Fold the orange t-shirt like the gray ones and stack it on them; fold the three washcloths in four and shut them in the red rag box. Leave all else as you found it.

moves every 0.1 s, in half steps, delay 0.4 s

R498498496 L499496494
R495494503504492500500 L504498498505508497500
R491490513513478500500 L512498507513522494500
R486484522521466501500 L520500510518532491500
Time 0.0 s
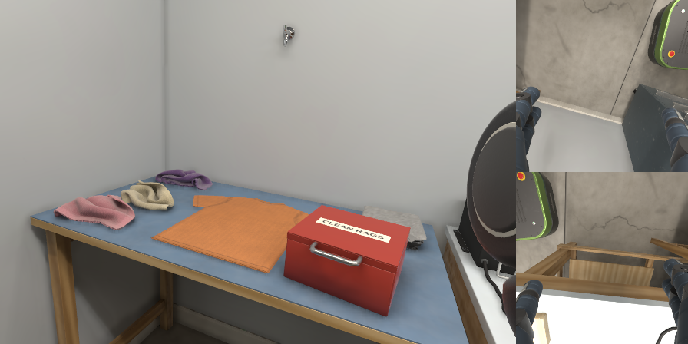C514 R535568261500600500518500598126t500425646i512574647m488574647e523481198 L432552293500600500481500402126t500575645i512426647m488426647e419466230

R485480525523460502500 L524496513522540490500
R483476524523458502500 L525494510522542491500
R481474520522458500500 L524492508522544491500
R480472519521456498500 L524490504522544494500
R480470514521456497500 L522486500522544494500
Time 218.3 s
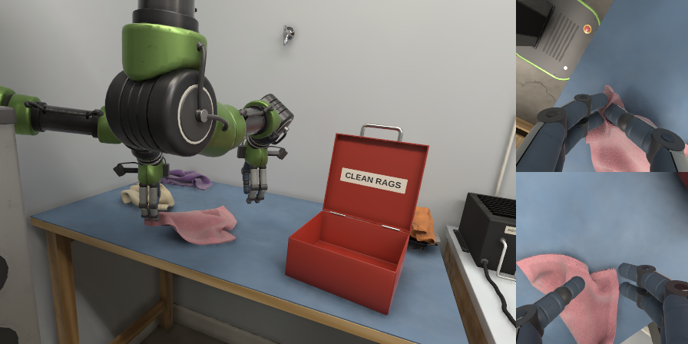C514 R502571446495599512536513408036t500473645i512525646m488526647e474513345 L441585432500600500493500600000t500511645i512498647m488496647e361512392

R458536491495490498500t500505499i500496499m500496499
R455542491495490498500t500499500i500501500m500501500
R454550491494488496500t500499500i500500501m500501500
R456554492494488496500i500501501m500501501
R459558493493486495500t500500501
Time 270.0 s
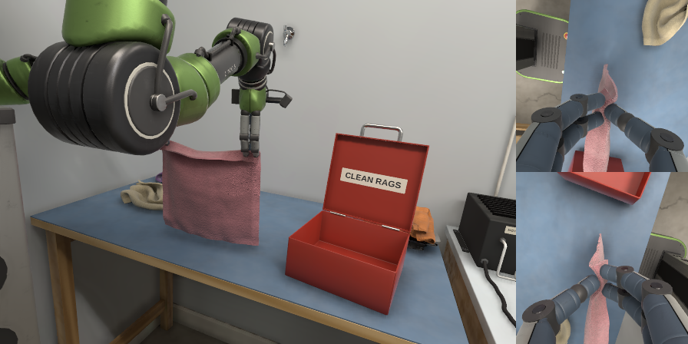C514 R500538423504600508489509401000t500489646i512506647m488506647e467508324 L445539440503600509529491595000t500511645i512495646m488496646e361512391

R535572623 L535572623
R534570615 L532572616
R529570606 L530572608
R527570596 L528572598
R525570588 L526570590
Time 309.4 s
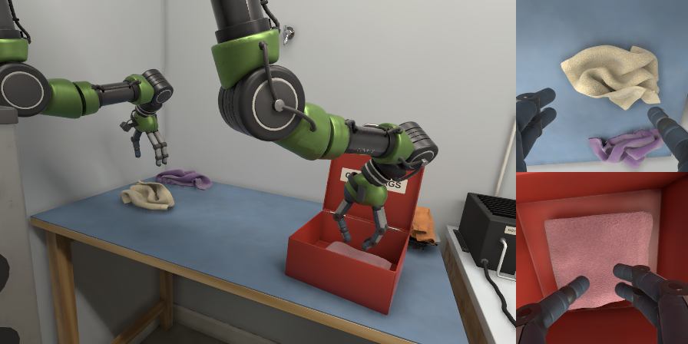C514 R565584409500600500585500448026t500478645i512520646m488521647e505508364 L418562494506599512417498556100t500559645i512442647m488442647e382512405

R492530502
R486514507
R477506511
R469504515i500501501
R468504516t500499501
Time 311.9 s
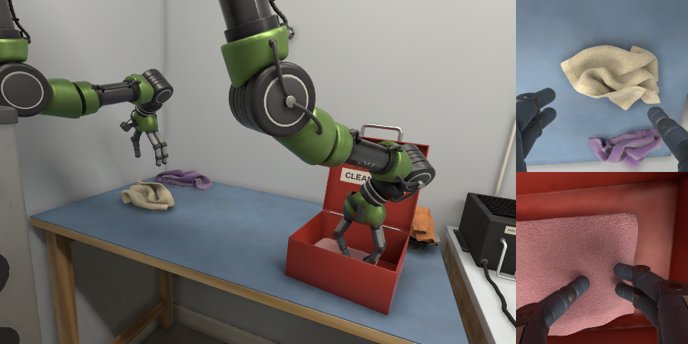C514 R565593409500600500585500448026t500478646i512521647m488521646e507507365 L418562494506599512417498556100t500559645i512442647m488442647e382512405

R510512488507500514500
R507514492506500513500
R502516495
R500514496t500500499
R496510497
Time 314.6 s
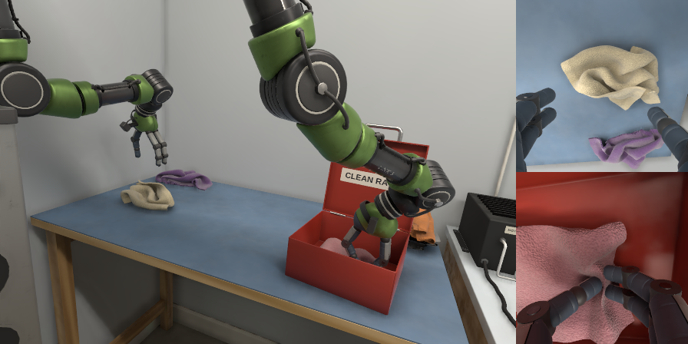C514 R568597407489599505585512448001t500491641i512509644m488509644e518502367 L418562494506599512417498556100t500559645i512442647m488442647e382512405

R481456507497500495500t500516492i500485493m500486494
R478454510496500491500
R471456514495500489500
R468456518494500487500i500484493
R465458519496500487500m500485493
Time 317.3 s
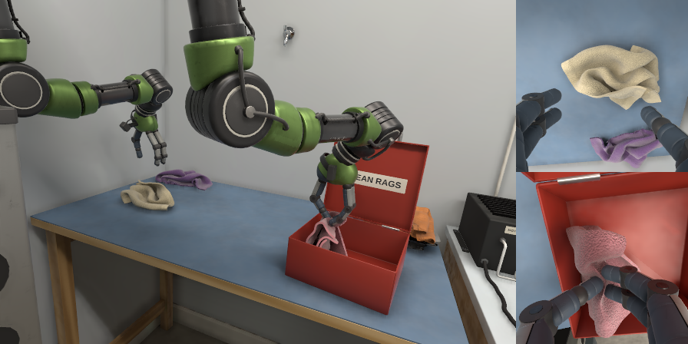C514 R550572418501600501584500445000t500492642i512508645m488509645e491512360 L419562494507599513419498559079t500548645i512452647m488452647e381512404

R487428504510522497500 L509492487504532494500
R479426508510518497500 L511492486504534494500t500501500
R473422513510516497500 L510492484504534494500
R462422518510514497500 L510490484504536494500
R454420525510514497500 L510490484505538493500
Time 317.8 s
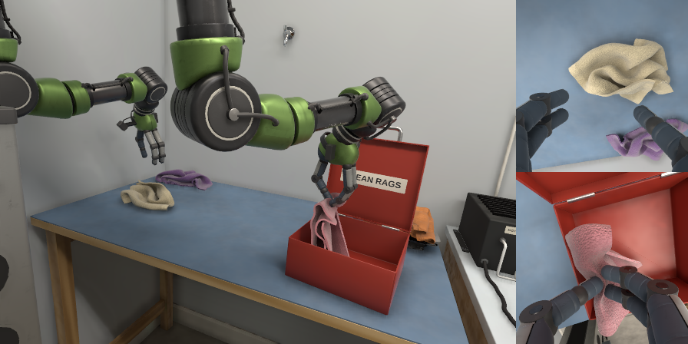C514 R548559418503600508575503434000t500492642i512508645m488509645e486512357 L421561492512598512431499573070t500543645i512457647m488456647e378513399

R444422532511514499500 L512490483505540491500
R437424535511514499500 L512490483505540491500
R432430539513514498500 L512490483505540491500
R431438540511514499500t500517491 L512490483505540493500
R432448542509512500500 L513490480505540493500
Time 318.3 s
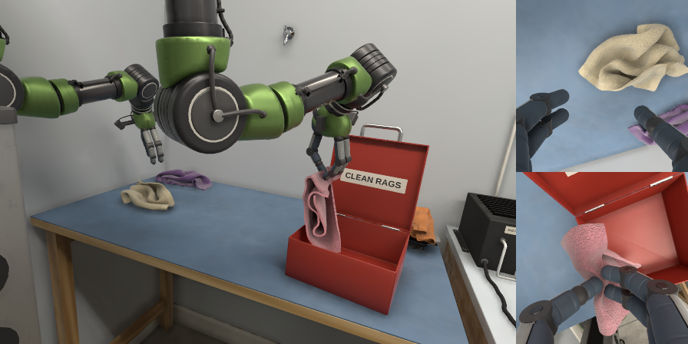C514 R542544422506599514567506426000t500492642i512508645m488509645e481513354 L424559489519598511452500587070t500544645i512457647m488456647e375513394

R433454541506508499500 L514490482505540491500
R432460544506504499500 L512490483503540492500
R432462544 L512490483503540492500
R431464547504502500500 L513490485504538494500
R431468547 L513490485505538493500
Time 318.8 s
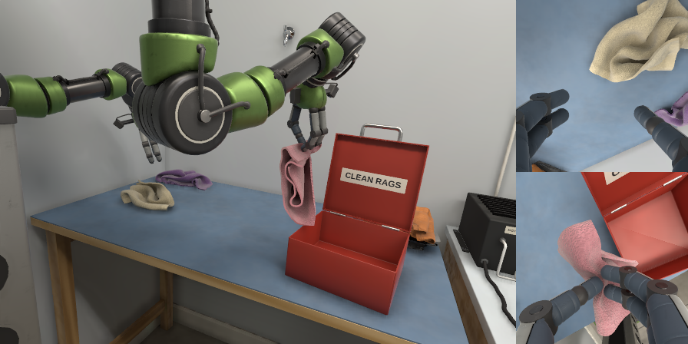C514 R529531430509598519560510421000t500493642i512508645m488509645e477513351 L426557485527596507478499597070t500544645i512457647m488456647e372513389

R433470546503502501500 L513490485505536493500
R432476544503502501500 L513492485503534492500
R434480543 L511492486504532494500
R436482542503502501500 L509492487502530495500
R442486541 L509492487502530495500
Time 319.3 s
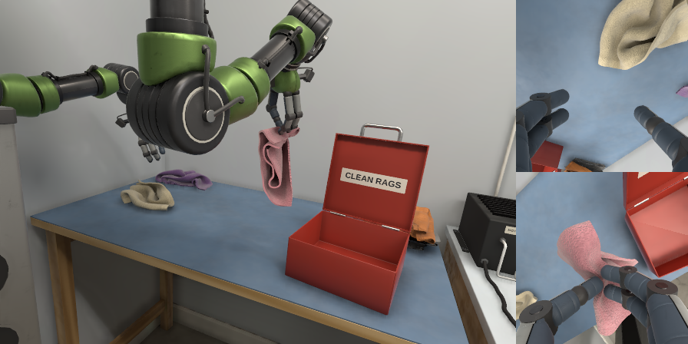C514 R516524440510597521559512420000t500493642i512508645m488509645e478513352 L429556482532595501505497600070t500544645i512457647m488456647e372512387

R446488540502502499500 L507494488502526495500
R449492536 L506494490502520495500
R453494532503502501500 L505496493501514497500
R466496521
hold
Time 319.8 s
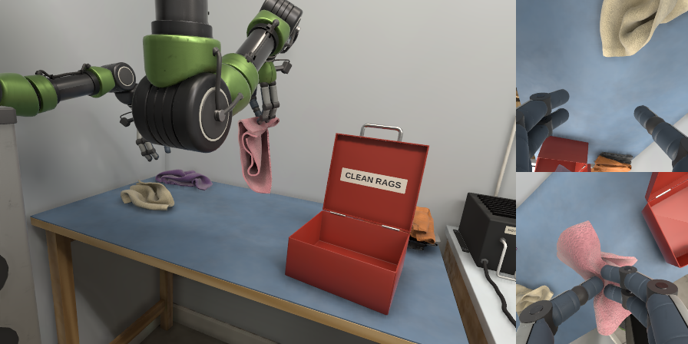C514 R504520449510597522558513419000t500493642i512508645m488509645e479513355 L432554480536593496526495596070t500544645i512457647m488456647e372512387

L501498497
hold
hold
hold
hold
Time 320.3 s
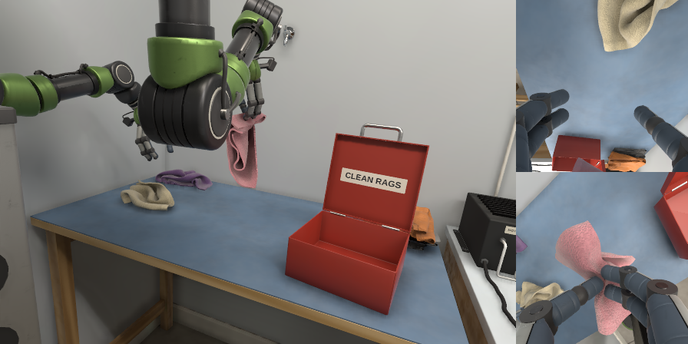C514 R496519454510597523557513419000t500493642i512508645m488509645e479513357 L433554479537593493534494594070t500544645i512457647m488456647e372512387

hold
hold
hold
hold
hold
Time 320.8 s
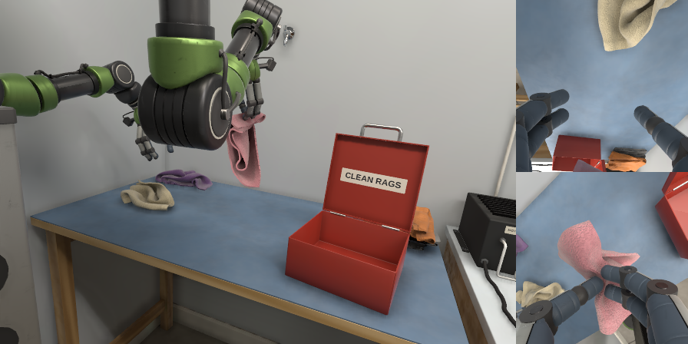C514 R496519454510597523557514419000t500493642i512508645m488509645e479513357 L433554479537593493534494594070t500544645i512457647m488456647e372512387

hold
hold
hold
hold
hold
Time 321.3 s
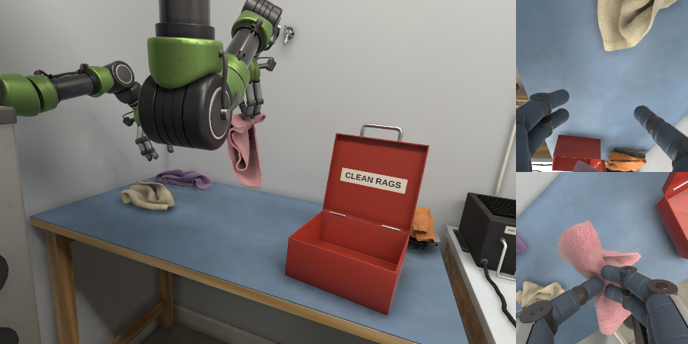C514 R496519454510597523557514419000t500493642i512508645m488509645e479513357 L433554479537593493534494594070t500544645i512457647m488456647e372512387

hold
hold
hold
hold
hold
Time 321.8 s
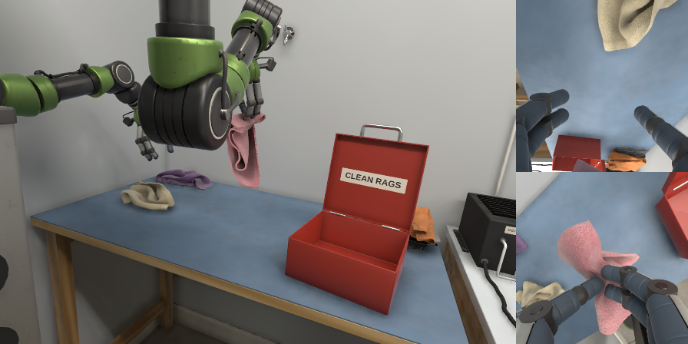C514 R496519454510597523557514419000t500493642i512508645m488509645e479513357 L433554479537593493534494594070t500544645i512457647m488456647e372512387

hold
hold
hold
hold
hold
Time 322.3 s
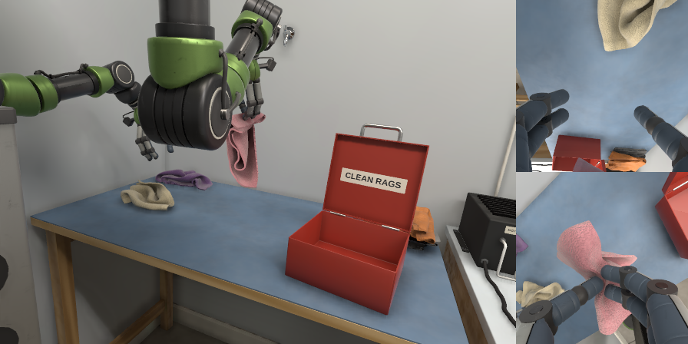C514 R496519454510597523557514419000t500493642i512508645m488509645e479513357 L433554479537593493534494594070t500544645i512457647m488456647e372512387

hold
hold
hold
hold
hold
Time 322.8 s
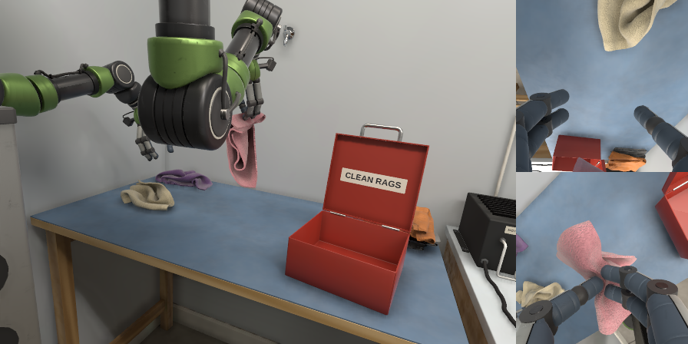C514 R496519454510597523557514419000t500493642i512508645m488509645e479513357 L433554479537593493534494594070t500544645i512457647m488456647e372512387

hold
hold
R487510504499498498500
R474520510497496499500
R460532515496494500500
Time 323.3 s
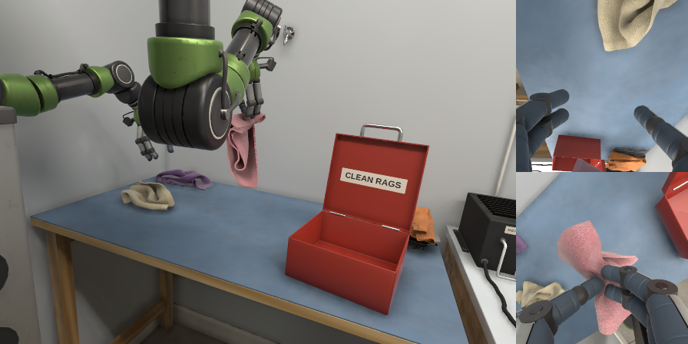C514 R496519454510597523557514419000t500493642i512508645m488509645e479513357 L433554479537593493534494594070t500544645i512457647m488456647e372512387

R455538517494494501500
R451544519494494501500
R451548519495492503500
R455554517495492503500
R459560516495492503500
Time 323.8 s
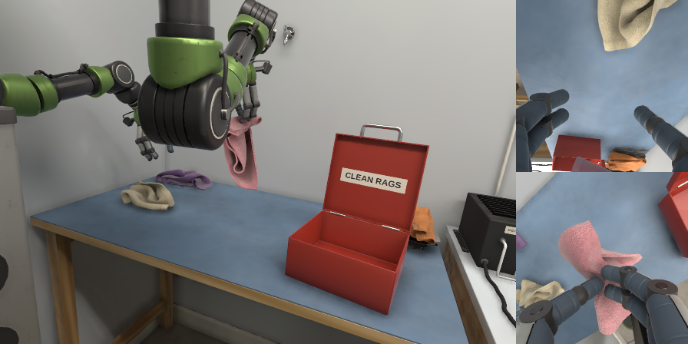C514 R492523456510597522559512420000t500493642i512508645m488509645e479513357 L433554479537593493534494594070t500544645i512457647m488456647e372512387

R467566514492490502500
R472572511492490502500
R481576507490486503500
R490582503490484503500
R496588500488480503500
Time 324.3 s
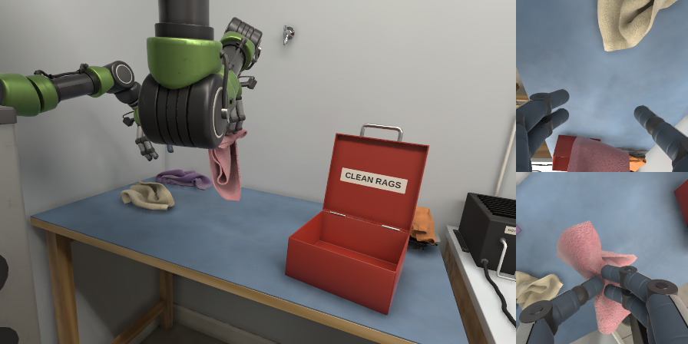C514 R483534460508598518563509423000t500493642i512508645m488508645e478513357 L433554479537593493534494594070t500544645i512457647m488456647e372512387

R501592497488478503500
R508590494490480503500
R520584490492484502500
R536578483492486502500
R549574476492488502500
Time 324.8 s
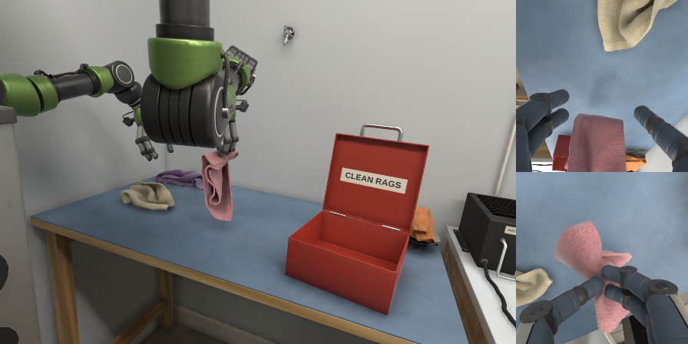C514 R480550462505599511571504429000t500493642i512508645m488508645e479513359 L433554479537593493534494594070t500544645i512457647m488456647e372512387

R558572472495490503500t500516492
R561570470495490503500
R559568471496492502500
R556566473496492502500
R551564477496494502500
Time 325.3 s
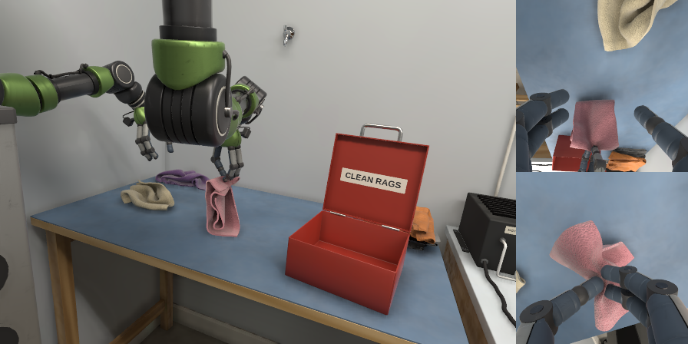C514 R486567459502600505578501437000t500493642i512508645m488508645e480512361 L433554479537593493534494594070t500544645i512457647m488456647e372512387

R549560478496494500500
R546556480m500485493
R543554479497494499500
R539550479
R538546482498496501500
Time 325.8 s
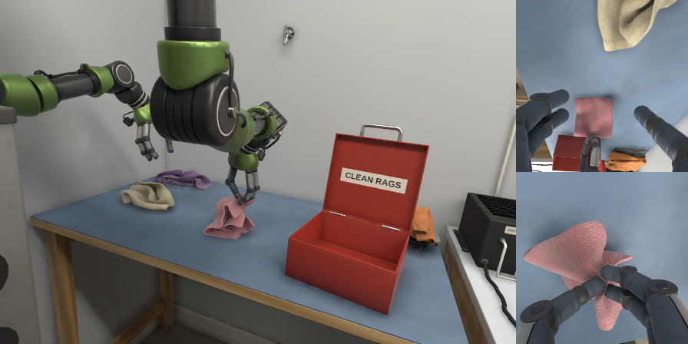C514 R498581454500600502581501442000t500493642i512508645m488508645e482512363 L433554479537593493534494594070t500544645i512457647m488456647e372512387

R536540483
R532534484
R523522487
R512512492
hold
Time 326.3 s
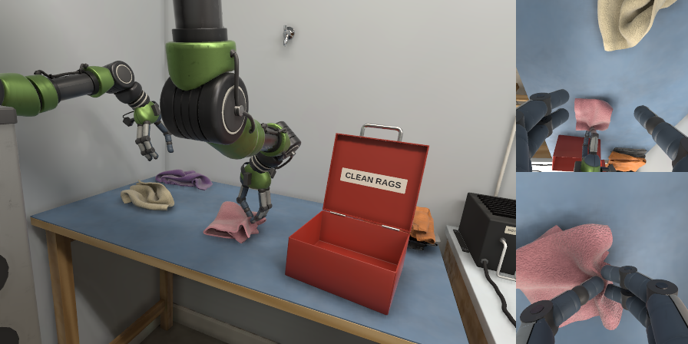C514 R506591450500600500583500444000t500493642i512508645m488508645e485512366 L433554479537593493534494594070t500544645i512457647m488456647e372512387

hold
hold
hold
hold
hold
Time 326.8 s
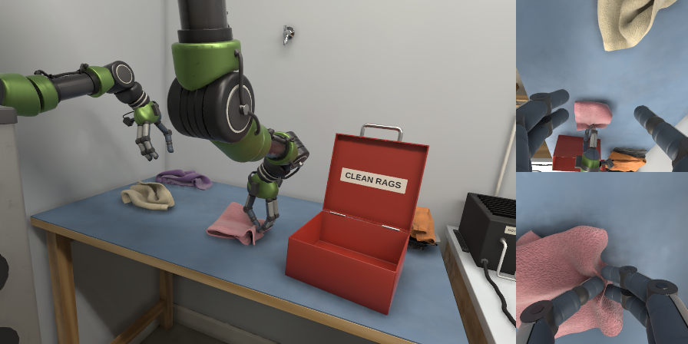C514 R510595449500600500583500445000t500493642i512508645m488508645e486511367 L433554479537593493534494594070t500544645i512457647m488456647e372512387

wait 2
R501498497
R505496496t500511494i500489495m500490495
R506494495t500496500i500503499m500503499
R509492496t500482503i500517501m500516501
R509486496t500478504i500520502m500520502
R508480494t500480504i500518502
R505470493t500490502i500509501m500509501
R505460491t500497500m500503500
R505456491502504499500
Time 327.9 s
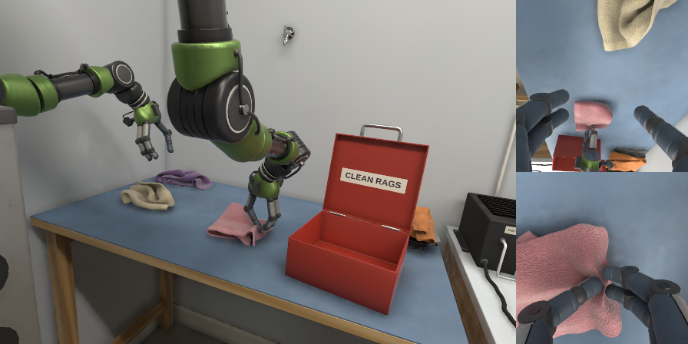C514 R511595448500600500583500445014t500484643i512515645m488516645e486511367 L433554479537593493534494594070t500544645i512457647m488456647e372512387

R506456490503510501500
R507454488504516503500
R507450488505520502500
R507446483506524504500
R508444480508526503500
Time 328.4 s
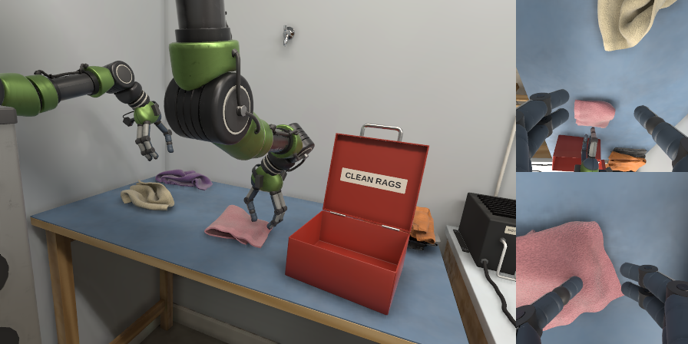C514 R512588447500600500583500444040t500471645i512528647m488528647e484512364 L433554479537593493534494594070t500544645i512457647m488456647e372512387

R509440478509528505500
R510440475509530505500
R511440472509532505500
R513442472511534504500
R510446471511532504500
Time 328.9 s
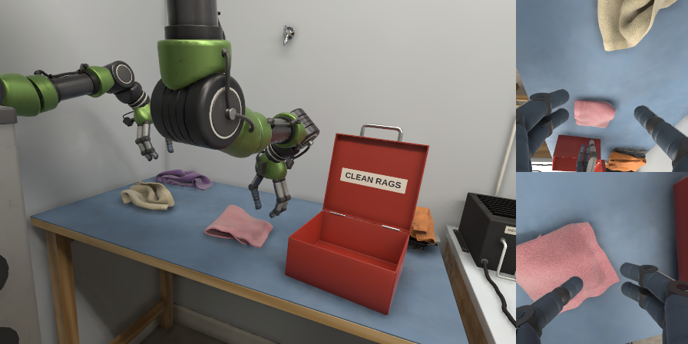C514 R514578444498600505573505432040t500471645i512528647m488528647e481513357 L433554479537593493534494594070t500544645i512457647m488456647e372512387

R509450469508530503500
R508456471508528503500
R507464474506524504500
R505476482505516502500
hold
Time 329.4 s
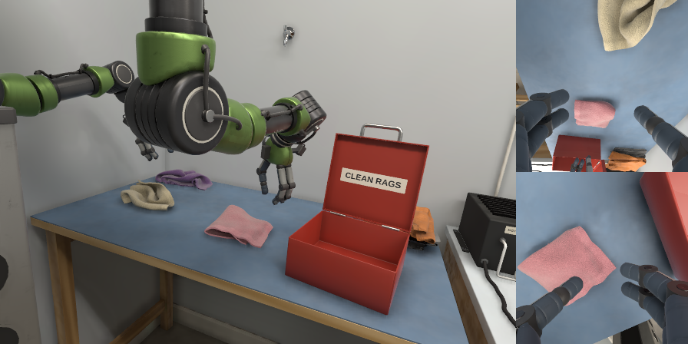C514 R516566439497599512556512418040t500471645i512528647m488528647e475513349 L433554479537593493534494594070t500544645i512457647m488456647e372512387

hold
hold
hold
hold
hold
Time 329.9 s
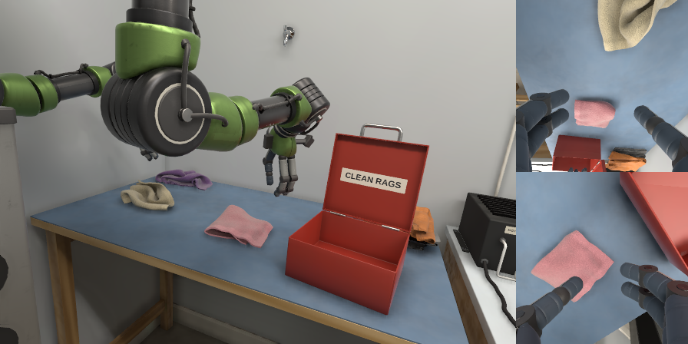C514 R518561436497599516545516412040t500471645i512528647m488528647e472513345 L433554479537593493534494594070t500544645i512457647m488456647e372512387

R498500496
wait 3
R492514502497500499500t500504500i500495500m500496500
R482528504495500498500t500505500m500495500
R473544509492500497500i500495500m500495500
R469554510492498497500t500505500i500496500m500496500
R468564511489498496500t500505499i500495499m500496499
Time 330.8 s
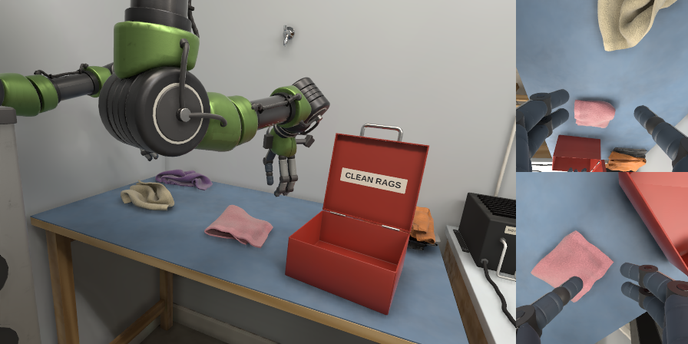C514 R517561436498599516545515412039t500471645i512527647m488528647e472512345 L433554479537593493534494594070t500544645i512457647m488456647e372512387

R468570511489498496500t500502500i500498500m500498500
R469576510488498497500t500504499i500496499m500496499
R471580510489498496500t500499500i500501500m500500501
R478582509492500497500
R481580507495500498500t500498501
